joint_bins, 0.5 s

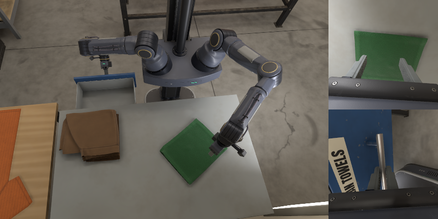R joints 104 85 -41 75 -90 -90 -96, -79 -489 677, 71 0 -70, -70 -1 -71, 12. L joints 11 66 51 66 -65 82 -101, 590 88 983, 0 0 -100, 58 -81 0, 71. Torso joints 591. Base. Camera 856 -237 1998, -44 9 -89, 11 99 4

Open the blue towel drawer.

134 131 126 120 126 125 130 0 128 128 128 128 128 128 128 165 128 128 128 128
